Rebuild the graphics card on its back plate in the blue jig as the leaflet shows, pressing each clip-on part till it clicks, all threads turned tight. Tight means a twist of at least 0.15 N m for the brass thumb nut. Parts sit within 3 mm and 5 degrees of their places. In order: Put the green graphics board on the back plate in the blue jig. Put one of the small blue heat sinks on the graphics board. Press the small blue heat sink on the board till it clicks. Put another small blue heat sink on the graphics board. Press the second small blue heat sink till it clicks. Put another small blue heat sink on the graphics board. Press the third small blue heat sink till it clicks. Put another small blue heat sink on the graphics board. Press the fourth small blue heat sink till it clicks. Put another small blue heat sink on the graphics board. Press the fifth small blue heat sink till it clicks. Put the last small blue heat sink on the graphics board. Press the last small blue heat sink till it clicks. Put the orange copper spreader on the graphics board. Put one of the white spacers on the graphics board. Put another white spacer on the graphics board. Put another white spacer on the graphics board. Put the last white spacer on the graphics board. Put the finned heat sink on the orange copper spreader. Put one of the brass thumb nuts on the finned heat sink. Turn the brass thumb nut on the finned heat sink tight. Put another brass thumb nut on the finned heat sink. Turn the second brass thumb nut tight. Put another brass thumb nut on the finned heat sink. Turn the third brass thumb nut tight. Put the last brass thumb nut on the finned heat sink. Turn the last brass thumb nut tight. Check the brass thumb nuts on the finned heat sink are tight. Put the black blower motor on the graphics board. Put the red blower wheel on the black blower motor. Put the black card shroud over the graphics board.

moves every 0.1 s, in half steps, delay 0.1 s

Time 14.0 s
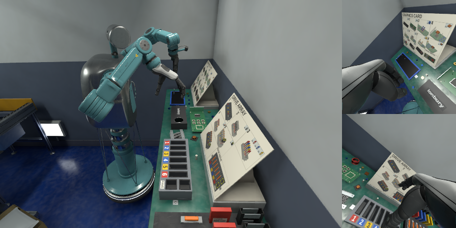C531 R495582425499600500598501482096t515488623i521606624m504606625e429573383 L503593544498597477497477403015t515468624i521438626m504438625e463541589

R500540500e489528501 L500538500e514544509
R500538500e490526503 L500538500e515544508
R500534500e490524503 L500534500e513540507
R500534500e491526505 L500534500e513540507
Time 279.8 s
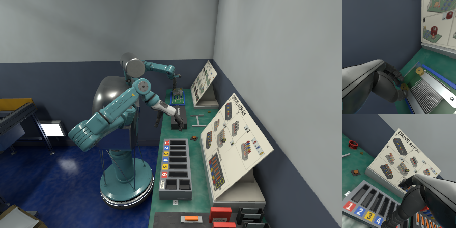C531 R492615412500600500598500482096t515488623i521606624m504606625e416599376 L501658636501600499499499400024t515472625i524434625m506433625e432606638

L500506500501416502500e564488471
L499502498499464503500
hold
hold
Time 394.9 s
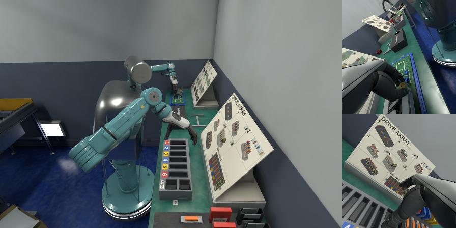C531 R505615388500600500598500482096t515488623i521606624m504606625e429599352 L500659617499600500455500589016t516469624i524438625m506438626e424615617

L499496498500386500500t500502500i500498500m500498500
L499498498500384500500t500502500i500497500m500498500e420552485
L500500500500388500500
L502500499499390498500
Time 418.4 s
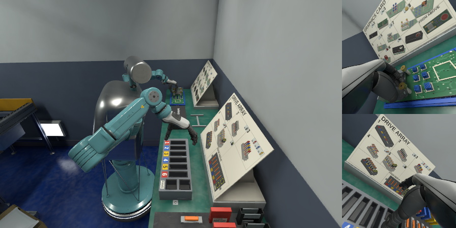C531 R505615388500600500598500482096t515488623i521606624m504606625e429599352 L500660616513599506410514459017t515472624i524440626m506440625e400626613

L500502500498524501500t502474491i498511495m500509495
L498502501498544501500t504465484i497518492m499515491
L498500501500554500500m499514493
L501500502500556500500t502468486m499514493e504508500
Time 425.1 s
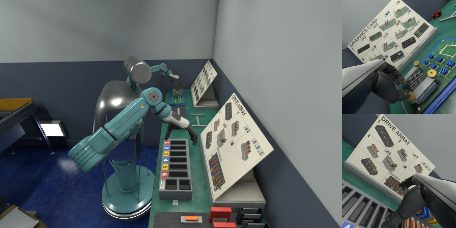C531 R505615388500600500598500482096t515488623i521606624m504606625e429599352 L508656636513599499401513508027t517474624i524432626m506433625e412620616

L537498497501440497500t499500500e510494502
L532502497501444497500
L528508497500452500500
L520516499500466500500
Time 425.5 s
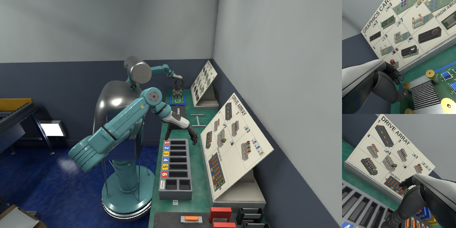C531 R505615388500600500598500482096t515488623i521606624m504606625e429599352 L515656636513599505406514468027t515474624i524432626m506433625e414619617

L511526499
L503528501500500500500
L500516500500514500500
L498506501500516500500
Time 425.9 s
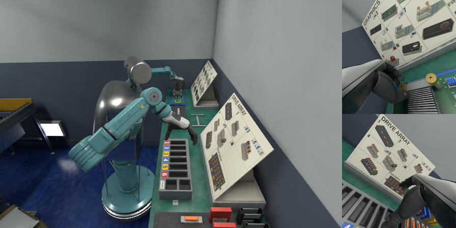C531 R505615388500600500598500482096t515488623i521606624m504606625e429599352 L517660636513599506409514460027t515474624i524432626m506433625e417619617

hold
Lt499501500
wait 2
L499508503t499495500i500506500m500505500
L498510505498502501500t499490500m500510500
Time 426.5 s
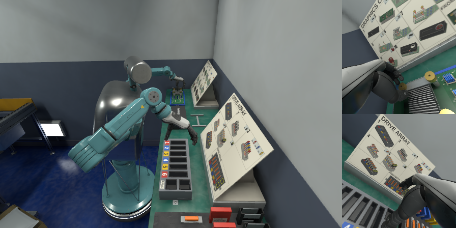C531 R505615388500600500598500482096t515488623i521606624m504606625e429599352 L517660636513599505407514466026t516473624i524432626m506433625e416619617

L498512505i500506500m500505500
L500510504500504500500t499499500i500506500m500505500
L499512503500506500500t499495498i500504499m500503498
L500512504500512500500t500485494i499508497m500508496
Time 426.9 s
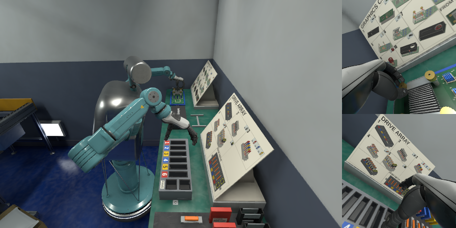C531 R504615388500600500598500482096t515488623i521606624m504606625e429599352 L517660636513599504406514467016t516470625i524439626m506439626e416619617

L499510503500524500500t502474490i498511495m499512494
L499510503500532500500t502472489i498513495m499512494
L499506503502524499500t501473489
L499506503502512499500
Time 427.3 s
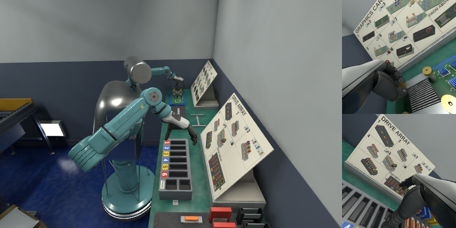C531 R505615388500600500598500482096t515488623i521606624m504606625e429599352 L517661636514599502402514483012t518467624i525440625m505441624e416619617

Lt499475490
hold
hold
L502506504498524501500
L502506504498542501500
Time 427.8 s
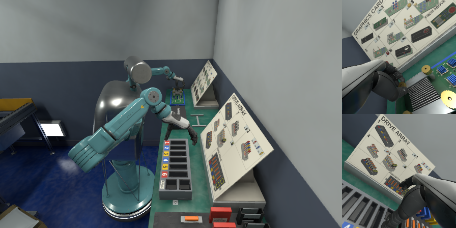C531 R505615388500600500598500482096t515488623i521606624m504606625e429599352 L517661636514599502402514487012t519467624i525440625m505441624e417619617

L502506504500534500500
Lt495475490i496513495m501510496
hold
L500506500500502500500
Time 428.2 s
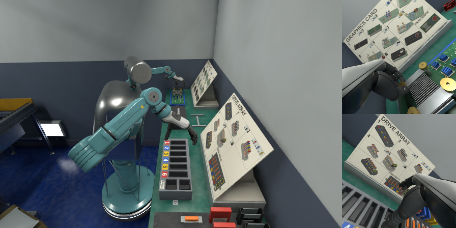C531 R505615388500600500598500482096t515488623i521606624m504606625e429599352 L517661636514599499401514505011t522466623i525439625m505442624e419618617

Lt492476490
hold
L500506500501514502500
L500506500499536503500
L500506500498542501500t491476490m500509496
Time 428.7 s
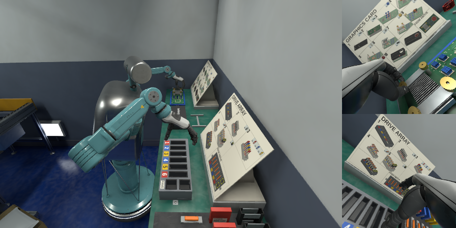C531 R504615388500600500598500482096t515488623i521606624m504606625e429599352 L517661637513599499402513512012t519466624i524438626m506441624e421617617

hold
L501506497500510500500i498517494
hold
Lt506479492i497518493m500508497
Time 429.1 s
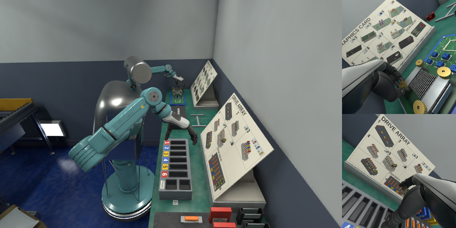C531 R505615388500600500598500482096t515488623i521606624m504606625e429599352 L517661637514599496405514526004t506460621i524439625m506445623e424617617

L495504496498504501500t512483494i497514495m500508497
L494504497499524503500i497513496m500507497
L494504497501542502500t512486495
L495504496500534500500t512487496i497513496m499507497
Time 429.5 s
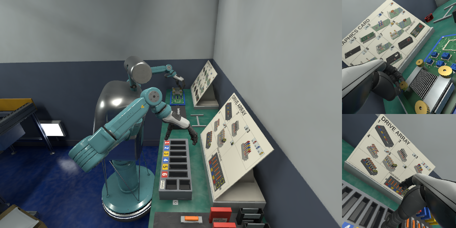C531 R505615388500600500598500482096t515488623i521606624m504606625e429599352 L518661637513599495406514532000t505456620i525440625m506446623e426616617

L495504494498516501500t511490497i497513496m499506498
Lt510492498i498511496m499504499
Lt510493499i498510497m500503499
L493504495501502502500t510495500m500502500
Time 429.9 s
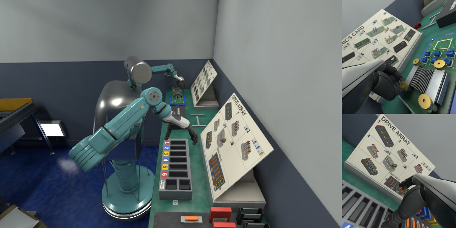C531 R505615388500600500598500482096t515488623i521606624m504606625e429599352 L518661637513599493412515545000t506458621i524439626m506447623e431616617

Lt510497500i498508498m500501500
Lt510498500i499508498m500501500
Lt509499500i499507498m500499500
Lt509505502i499502499m500494501
Lt508511502i499496499m500488501
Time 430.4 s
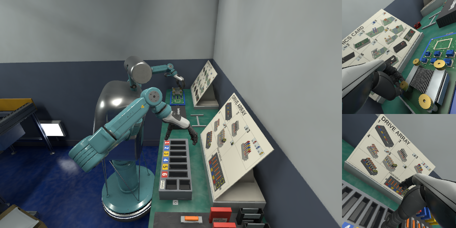C531 R505615388500600500598500482096t515488623i521606624m504606625e429599352 L518661637513599494412514545002t506460621i524439626m506447624e431616617

Lt508513502i500494499m500488501
Lt509511502i500495499
Lt508508502
Lt504504501i500499500
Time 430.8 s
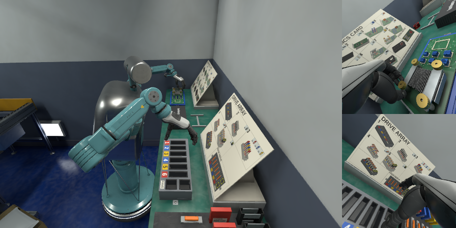C531 R505615388500600500598500482096t515488623i521606624m504606625e429599352 L517661636512599494412513546023t513472624i524434625m506435625e431616617

Lt500499500
L500498500
L500496500i500501500
L500496500500486500500t499499500
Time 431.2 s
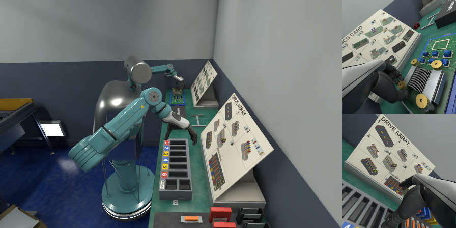C531 R505615388500600500598500482096t515488623i521606624m504606625e429599352 L517661636512599493412514546026t516474624i524433625m506434625e431616617

L500498500500462500500
L499500498500444500500
L499502498500438500500
L501502497499452498500
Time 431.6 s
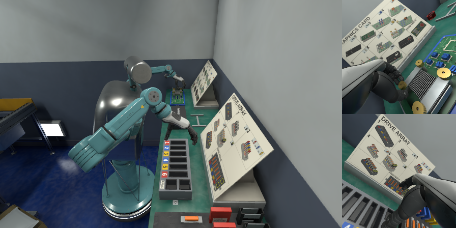C531 R505615388500600500598500482096t515488623i521606624m504606625e429599352 L517661636513599497403513519025t515473624i524433625m506433625e424617617

L501500497499476498500
hold
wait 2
L500498500500500500500t500495500i500505500m500505500
Li500509500m500509500
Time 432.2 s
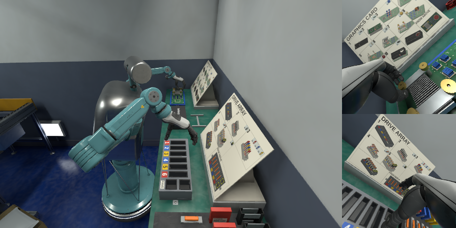C531 R505615388500600500598500482096t515488623i521606624m504606625e429599352 L517661636514599499401514503025t515473624i524433625m506433625e419618617

L502498499t500495500i500504500m500504500
L502500499500504500500t499500500i500502500m500504500
L500500500500508500500t500492498i499503499m500502499
L500500500500512500500t502479493i498510497m500508497
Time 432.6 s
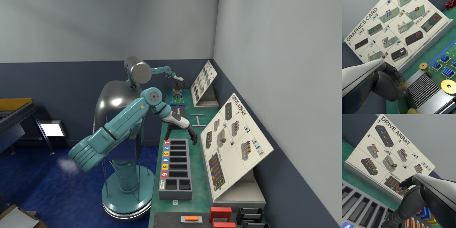C531 R505615388500600500598500482096t515488623i521606624m504606625e429599352 L517661636514599499401514504017t515471625i524438625m506439625e419618617

L500500500500530500500t504467486i497516494m499513493
L501500502500550500500t504465484i497517493m499515492
L501500502500560500500i497518493
L501500502500564500500
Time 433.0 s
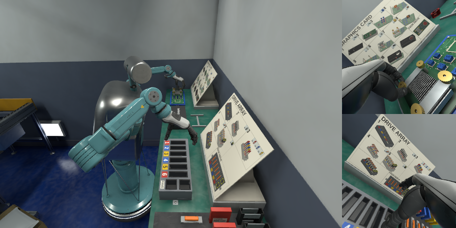C531 R505615388500600500598500482096t515488623i521606624m504606625e429599352 L517661636513599496405514530012t518467624i524439625m505442624e426617617

L503500501500564500500t499468485i497519492m500512494e590486492
L503498501500560500500t497471487
L501498497502540499500t493472488i498518493m501509496
Lt492473488m501506497
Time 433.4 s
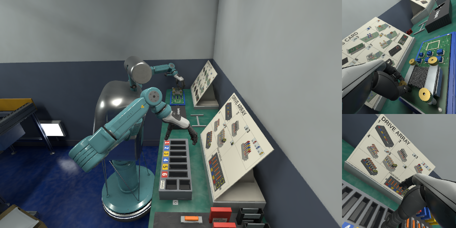C531 R505615388500600500598500482096t515488623i521606624m504606625e429599352 L517661637511599491423514563011t523466624i523436626m505445623e440615616

L497498495t492474489i499518493m501503498
Lt491476490i498518494m500503499
Lt490477491i498517494m500503499
L497498495499500503500t495488496i499509497m500502499
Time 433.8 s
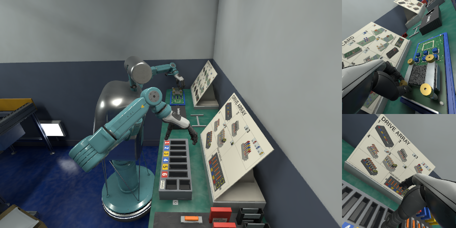C531 R505615388500600500598500482096t515488623i521606624m504606625e429599352 L517661637511599491428514567011t522466624i523435626m506445623e443615615

L497498495499494503500t501500500i501500500m500501499
L497498495498488501500t501501500i500499500m500500499
L497498495500484500500t501501500i500498500m500499499
L497490495500482500500t501501500i500497500m500498500
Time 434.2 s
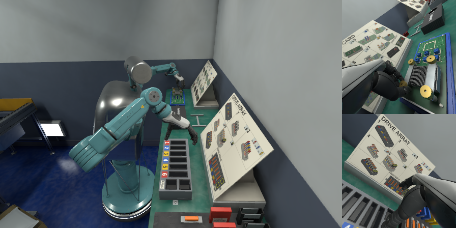C531 R505615388500600500598500482096t515488623i521606624m504606625e429599352 L517661637511599491424514564014t522468624i524435626m506444624e441615616

L497480495500478500500t501502500i500497500m500498500
L497474495500472500500t498505500i500496500m501491501
L498478492500466500500t494505500i500499500m501490501
L499488485500460500500t494504500i500500499m501492501
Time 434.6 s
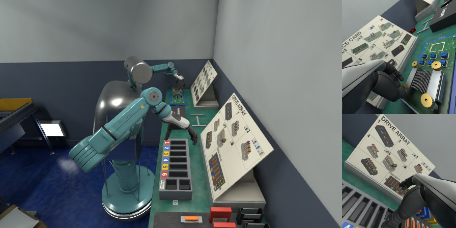C531 R505615388500600500598500482096t515488623i521606624m504606625e429599352 L517657636512599493415513551020t522471624i523431626m506441624e433615617

L498496474500452500500t496501500
L497498468500444500500t498500500i500501499
L499498467499442498500
L500500466499442498500
